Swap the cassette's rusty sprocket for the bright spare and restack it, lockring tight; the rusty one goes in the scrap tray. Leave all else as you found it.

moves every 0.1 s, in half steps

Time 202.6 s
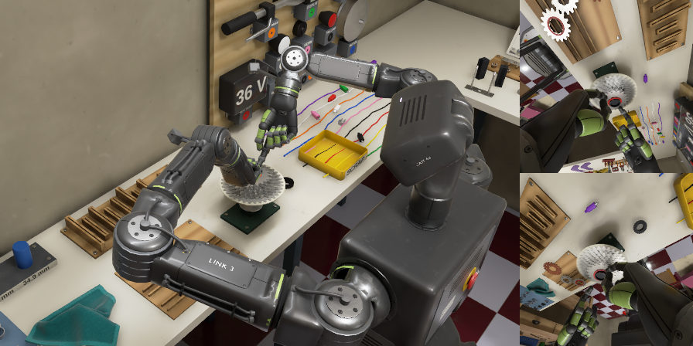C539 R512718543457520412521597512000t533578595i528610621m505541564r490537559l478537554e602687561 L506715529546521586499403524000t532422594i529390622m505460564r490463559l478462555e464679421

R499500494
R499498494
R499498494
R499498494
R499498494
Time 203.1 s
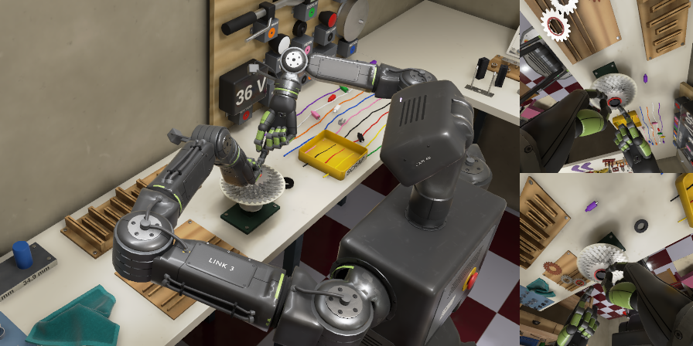C539 R512718542457520412521597512000t533578595i528610621m505541564r490537559l478537554e602687561 L506715529547521586499403524000t532422594i529390622m505460564r490463559l478462555e464678421

R499498494
hold
R500496500
R501496502
R504492503
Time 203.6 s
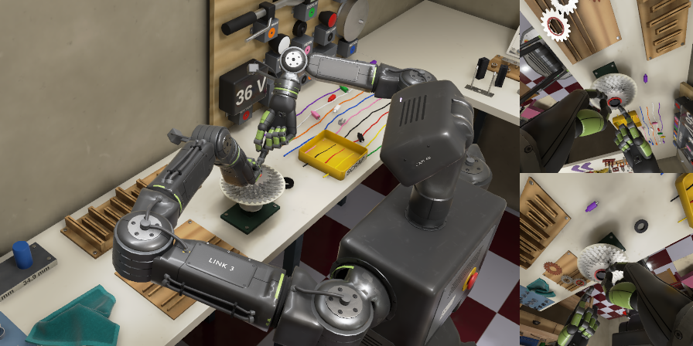C539 R512718543457520412521597512000t533578595i528610621m505541564r490537559l478537554e601687561 L506715529547521586499403524000t532422594i529390622m505460564r490463559l478462555e464678421

R506490503
R508490503500506500500 L497498499500506500500
R510494502500512500500 L496500500500514500500
R513496504500520500500 L492504502502520499500
R516494505500526500500 L489506501502524499500
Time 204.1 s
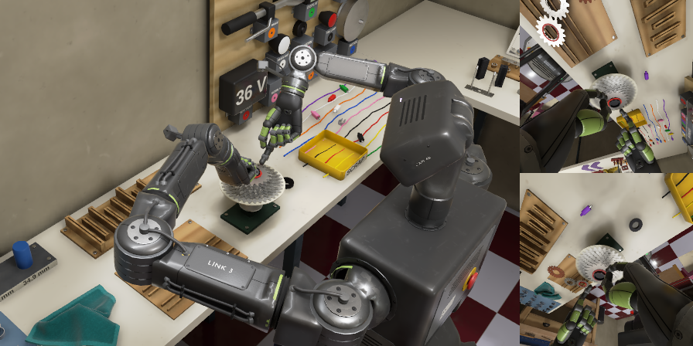C539 R514716545447520418522597510000t533578595i528610621m505541564r490537559l478537554e607687561 L505716529556520580501403524000t532422594i529390621m505460564r490463559l478462555e464682422

R515494503500524500500 L491504500500522500500
R512496501501516502500 L494502501501518502500
R506496499500508500500 L496500500501510502500
hold
R498498496500500500500
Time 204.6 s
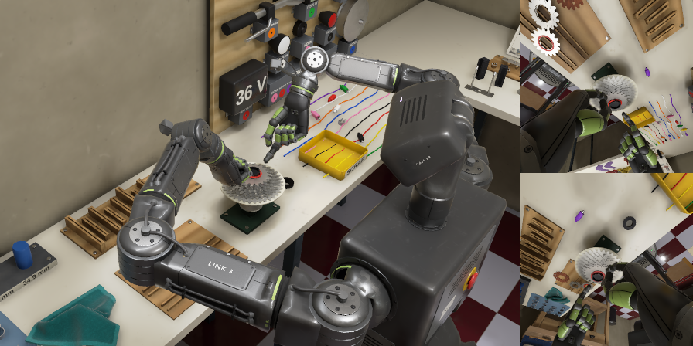C539 R516716546439520423523597507000t533578595i528610621m505541564r490537559l478537554e614687561 L504717530565521573504403524000t532422594i529390622m505460564r490463559l478462555e464685425

hold
hold
R500498496500494500500 L504496495500494500500
R496498497500490500500 L506496495500488500500
R492498497500484500500 L508494494500484500500
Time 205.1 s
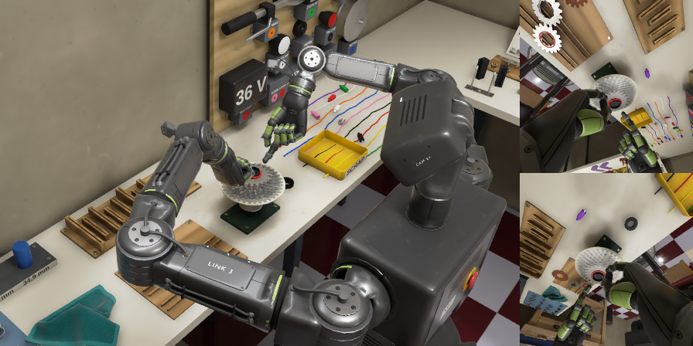C539 R515716546443520420522597508000t533578595i528610621m505541564r490537559l478537554e612687561 L504717530560521577503403524000t532422594i529390621m505460564r490463559l478462555e464684424

R488498495500478500500 L510494493500480500500
R487498493500474500500e452494498 L510492493502474499500e499466485
R487498493500474500500 L514494493500474500500e509430491
R488498495501476502500 L519494492500478500500e530380500
R491500496501480502500 L515496494499480498500e548366509
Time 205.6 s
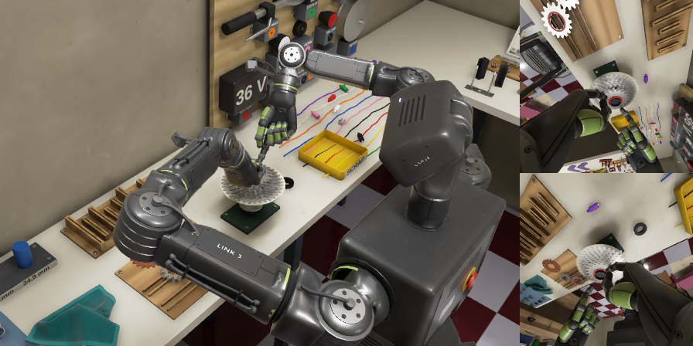C539 R512716544463520409519597513000t533578595i528610621m505541564r490537559l478537554e600686561 L507715529542520589497403524000t532422594i529390621m505460564r490463559l478462555e467667422

R494500497500484500500 L506496495500482500500e550392510
R494500497502486499500 L503496494500486500500e544426511
R495502494502490499500 L499496494500492500500
R496506493
R499506494
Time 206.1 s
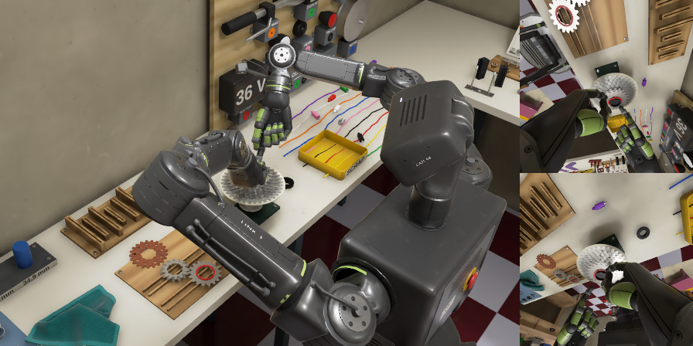C539 R511717544471520406518597516000t533578595i528610621m505541564r490537559l478537554e594686560 L507715528534520592495403523000t532422594i529390621m505460564r490463559l478462555e476649423

R499502494 L502498499500500500500
L504498498
R499496494
R499496494
R498498492
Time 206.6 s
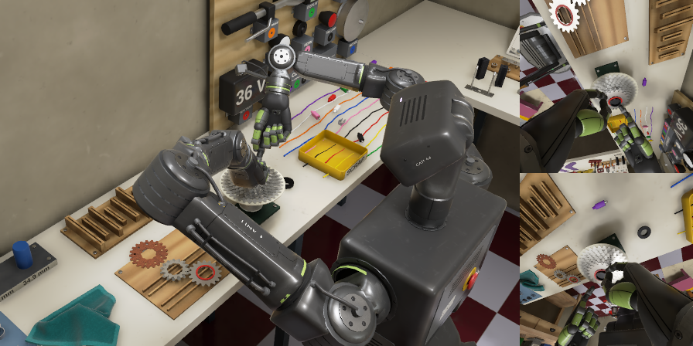C539 R511718543471520406518597515000t533578595i528610621m505541564r490537559l478537554e594687560 L507715529533520592495403523000t532422594i529390621m505460564r490463559l478462555e476649423

hold
R501498493
R501496497
R503496501
R504494503
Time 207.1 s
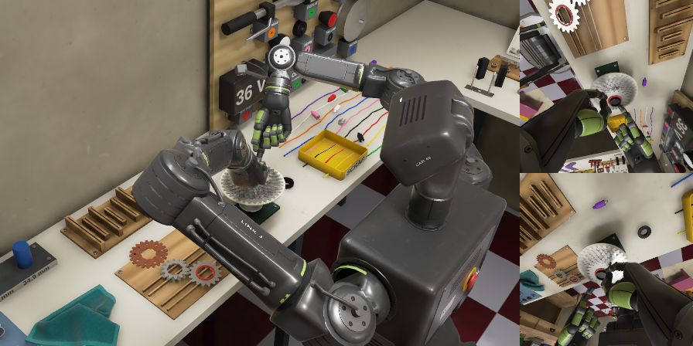C539 R511718543471520406518597516000t533578595i528610621m505541564r490537559l478537554e594687560 L507715529534520592495403523000t532422594i529390621m505460564r490463559l478462555e476649423

R503490505
R505490504500504500500 L499498498500504500500
R506494499500512500500 L495500498500510500500
R511496499500520500500 L491502500500518500500
R516496501500528500500 L488502502501528502500
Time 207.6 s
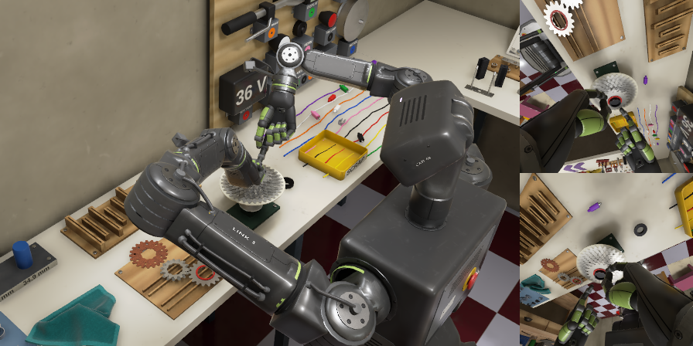C539 R513716544461520410520597513000t533578595i528610621m505541564r490537559l478537554e598687561 L506716529543521588498403524000t532422594i529390621m505460564r490463559l478462555e472655423

R516496501500532500500 L486502503501532502500
R516496501500532500500 L486502503500532500500
R515496499500528500500 L488502502500528500500
R511496499500522500500 L491502500500522500500
R506496499500512500500 L496500500500514500500
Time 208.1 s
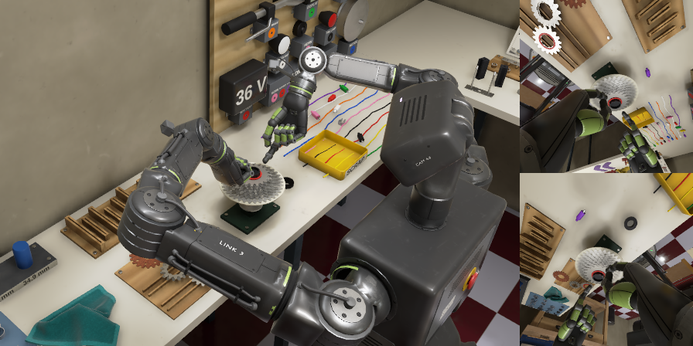C539 R515716545440520422522597508000t533578595i528610621m505541564r490537559l478537554e613687561 L504717530563521575504403524000t532422594i529390621m505460564r490463559l478462555e467669425

hold
hold
hold
R492484484 L496484488
R480472470e482482500 L491470475e497482477
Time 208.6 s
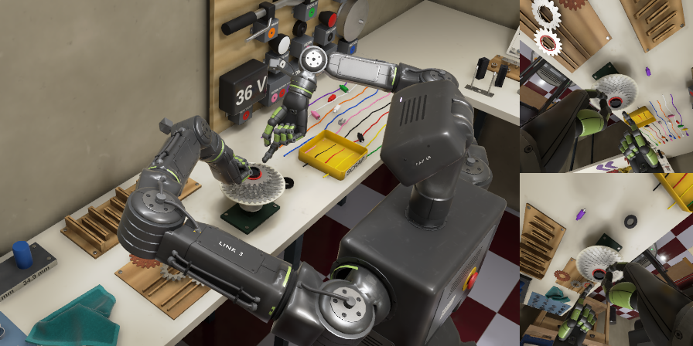C539 R514714544439520423522597507000t533578595i528610621m505541564r490537559l478537554e613687561 L503715529565521573504403524000t532422594i529390621m505460564r490463559l478462555e467669425

R469474446 L480474449e489482454
R464486422 L467486425e481494429
R459494409 L460492410e480504414
R460496406 L458496407e484508409
R461498408 L459498409e489510411
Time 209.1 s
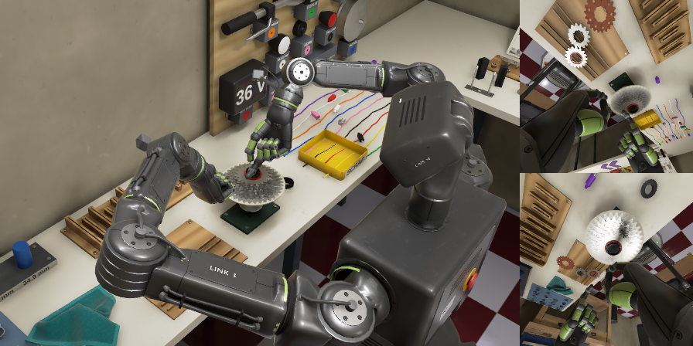C539 R504712525439520423523597508000t533578595i528610621m505541564r490537559l478537554e604683561 L495712510564521574504403524000t532422594i529390621m505460564r490463559l478462555e463667405

R461498408 L459500409e494512411
R461500408 L459502409
R462506409 L460508410
R463524413 L462526414
R467544425 L466546423
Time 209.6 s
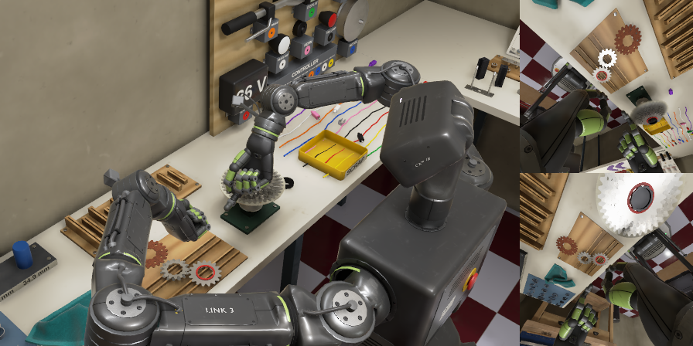C539 R492716498439520423523597508000t533578595i528610621m505541564r490537559l478537554e589681558 L482716483565520574504403524000t532422594i529390621m505460564r490463559l478462555e463673380

R476568445 L476568445e505532454
R486584464 L487584466e501530477
R496592484 L495590487e496534493
R503588496 L501588497e494532505
R504572500 L502572499e494526510
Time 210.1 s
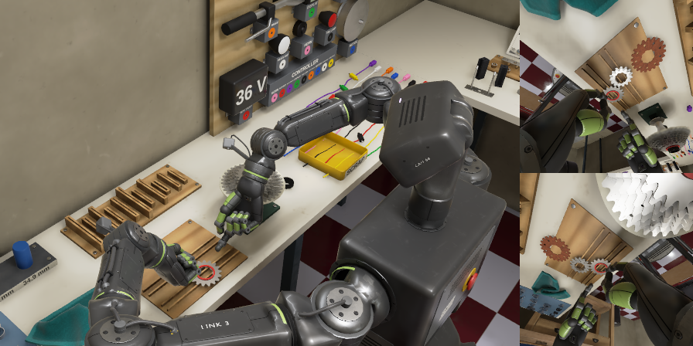C539 R489739491439520423523597508000t533578595i528610621m505541564r490537559l478537554e581691556 L479740476565520573504403524000t532422594i529390621m505460564r490463559l478462555e463683374

R503550501 L502550499e496518509
R503524501 L503524501e497506508
L503508501
R503496501
hold
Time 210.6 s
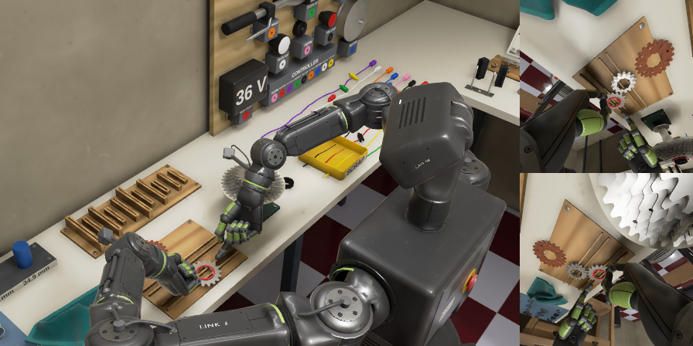C539 R489744491439520423523597508000t533578595i528610621m505541564r490537559l478537554e581694556 L479745476565521573504403524000t532422594i529390621m505460564r490463559l478462555e463685376

hold
hold
R503498501 L503496501
R504498503 L504496503
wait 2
L503498501
hold
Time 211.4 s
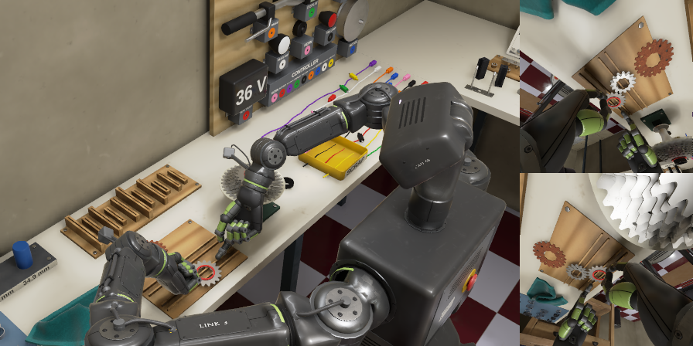C539 R489744491439520423523597508000t533578595i528610621m505541564r490537559l478537554e581695556 L479745477565521573504403524000t532422594i529390621m505460564r490463559l478462555e463685376

R503502501 L503502501
R504508498e497496499 L502510499
R504514498e500500500 L502514499
R502512499 L504512500
R501510497 L505508502
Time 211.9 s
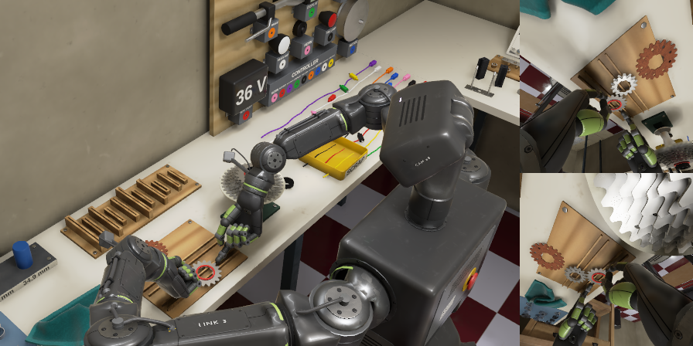C539 R489747491439520423523597508000t533578595i528610621m505541564r490537559l478537554e580695556 L480748477565521573504403524000t532422594i529390621m505460564r490463559l478462555e462685377

R500502496 L506502503
R499498494 L507498505
R499498494 L507498505
R498498492 L507498505
R496498493 L507498505
